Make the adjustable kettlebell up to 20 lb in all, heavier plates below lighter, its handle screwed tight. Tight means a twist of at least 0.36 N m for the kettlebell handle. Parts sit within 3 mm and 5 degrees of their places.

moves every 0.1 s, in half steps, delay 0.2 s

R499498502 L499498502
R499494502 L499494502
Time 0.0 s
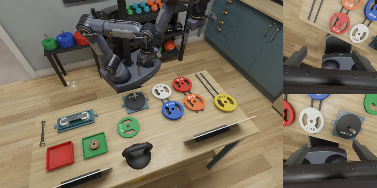C549 R505656429500600500422500437110e430598451 L572633467500600500422500438110e549599538

R499486502e500486500 L499486502e500486500
R499472502e500470500 L499472502e500470500
R499458502e500458500 L497458503e500458500
R499448502e500458500 L497448503e500458497
R499446502e500458500 L499446502e501458496
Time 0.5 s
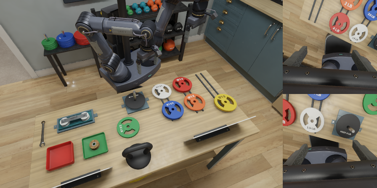C549 R505652429500600500422500437110e430595451 L572629467500600500422500438110e549596538

R499450502e500456500 L500450500e501458496
R499458502e500458500 L499458502e500458500
R499458502e500458500 L497458503e500458500
R499458502e500458500 L497456503e500458500
R499456502e500458500 L499456502e500458500
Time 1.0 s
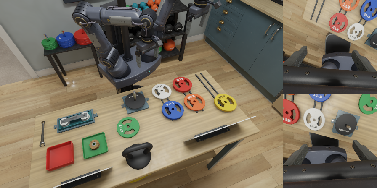C549 R505639429500600500422500437110e430584451 L572616467500600500422500438110e549585537

R499458502e500458500 L499458502e500458500
R499458502e500458500 L499458502e500458500
R499460502e500458500 L499460502e500458500
R499458502e500456500 L499458502e500456500
R497460503e500456500 L496460502e502456501
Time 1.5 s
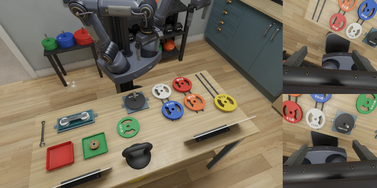C549 R505629429500600500422500437110e430573451 L572606467500600500422500438110e549574538

R497468503e498458499 L497468503e499456504
R499480502e498472499 L499480502e500472503
hold
hold
R499498502
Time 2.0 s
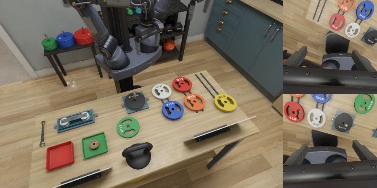C549 R505621429500600500422500437110e430563451 L572598467500600500422500438110e549563538

hold
hold
B501498495
B504494482
B509488463
B513483448
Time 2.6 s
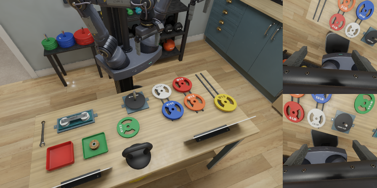C549 R505621429500600500422500437110e430563451 L572598467500600500422500438110e549563538

B514480440
B513480442
B512482448
B508488464
B504495484
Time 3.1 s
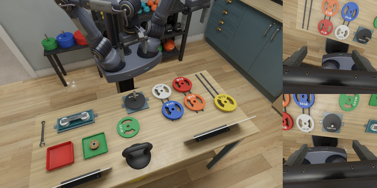C549 R485621414500600500412500452110e416563450 L558598440500600500412500453110e548563514

hold
hold
hold
hold
hold
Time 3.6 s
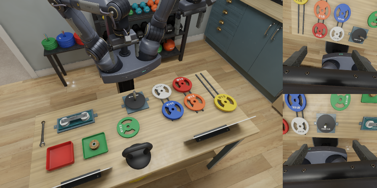C549 R478620411500600500409500458110e410563450 L552598432500600500409500458110e547563506

hold
hold
R477498496 L501516506500508500460
R452498486 L501538508500518500460
R424494478 L501558511500528500460
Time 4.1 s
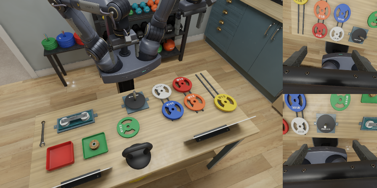C549 R477621411500600500409500458110e410563450 L552598431500600500409500459110e547563505

R410490474 L503568513500532500500
R399488471 L504574514500536500500
R398488469 L504576514500536500460
R401486469 L504576514500536500460
R401486469 L504576514500536500460
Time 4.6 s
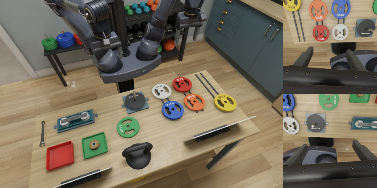C549 R456619404500600500409500458110e402564458 L553615434500600501401500485073e548563511

R399488471 L504576514497536500460
R399490471 L504576514497536500463
R401492472 L506576515500536500500
R399498471 L506578515500538500500
R402506470 L504578514500538500500
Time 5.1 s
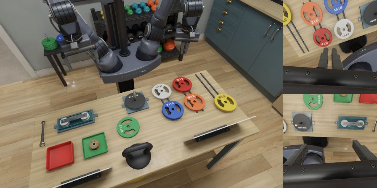C549 R433616396500600500409500458110e397565465 L554633437500600500401500514008e548564514

R409514471 L504576514500536500500
R429520479 L506576515500536500500
R452522486 L506576515500536500500
R478514495 L506576515498536499500
L504578514498536499500
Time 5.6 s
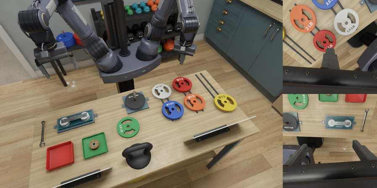C549 R409619388500600501409501458110e398564465 L555654440500600501412499547000e550564511

L504578514500536500500
R500498503 L504576514500536500500
L505576512500536500500
L505576512499536502500
L504578514499538502500
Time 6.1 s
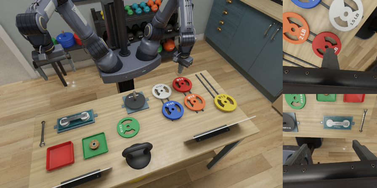C549 R406621387500600500409500458110e398564465 L556677443500600501434500575000e554566503

L504574514498536499500
L504574511498536499500
L504572511498534499500
L504560508500528500500
L501542508500520500500
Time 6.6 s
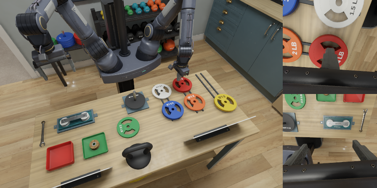C549 R406621387500600500409500458110e398564465 L558697446500600500463500593000e561572490

L501520506500510500500
hold
hold
L500498500
hold
hold
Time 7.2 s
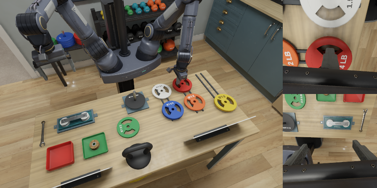C549 R406620387500600500409500458110e398564465 L558705447500600500474499597000e564577483

R499498504
L500498503
hold
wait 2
L497506503
L496512505498502499500
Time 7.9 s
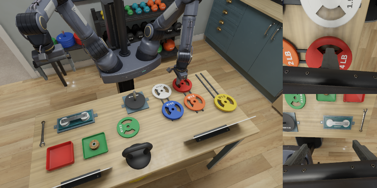C549 R406620388500600500409500458110e398564465 L558705447500600500474499597000e564577483

L497518503
L499522502
L500530500
L502532501500500500540
L503520503
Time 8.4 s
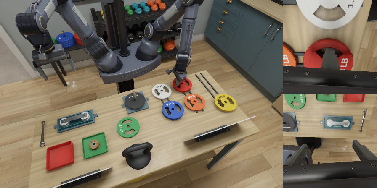C549 R406620388500600500409500458110e398564465 L558710447500600500475500597000e564579479

L506506505
hold
hold
hold
hold
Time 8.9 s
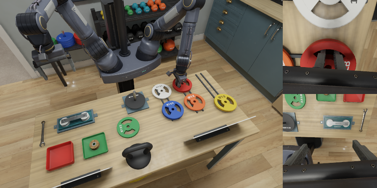C549 R406620388500600500409500458110e398564465 L559713448500600500475500597026e565582475

L500496503
L499492502
L497476500
L491458498
L474434491
L453420481500498497500
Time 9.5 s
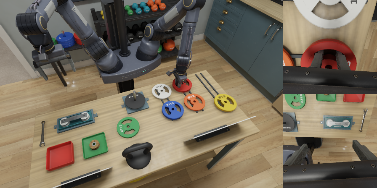C549 R406620388500600500409500458110e398564465 L558713447499600500475500597029e565581477

L431416471
L417420465500498497500
L409430463
L406434460
L400440458500500497500
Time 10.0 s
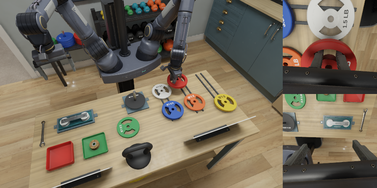C549 R406620388500600500409500458110e398564465 L545696442499600500474500596029e558573485

L401448459500498497500
L398452457
L397456458
L393462457500498497500
L395468457
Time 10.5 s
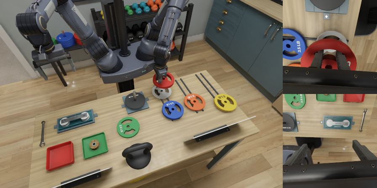C549 R406620388500600500409500458110e398564465 L519684431498600500472500596029e547570480

L397476458
L397482458500500497500
L400492461
L409500465500498497500
L432506475
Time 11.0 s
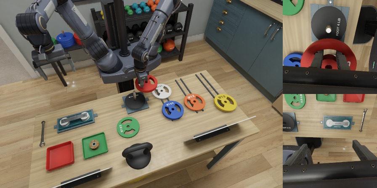C549 R406620387500600500409500458110e398564465 L491679420498600500471500596029e533573467

L454506483
L481502492
hold
L505488504501500496500
hold
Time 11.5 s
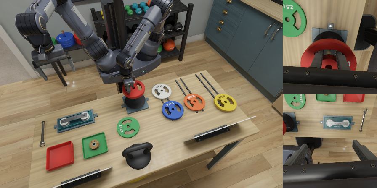C549 R406621387500600500409500458110e398564466 L475683413498600500470500595029e522578458

hold
hold
L503492503
L503496503
L503504503
L503508503
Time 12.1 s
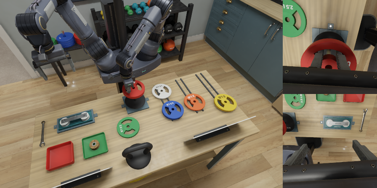C549 R406621387500600500409500458110e398564466 L475683413498600500470500595029e522578458

L505514504
L502522504
L500536503
L502544501
L502550504
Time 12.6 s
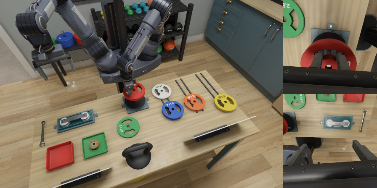C549 R406621387500600500409500458110e398564465 L475689413498600500470500595030e521581455

L502550504
L502540504
L502532504
L503520503
L503510503501500496488
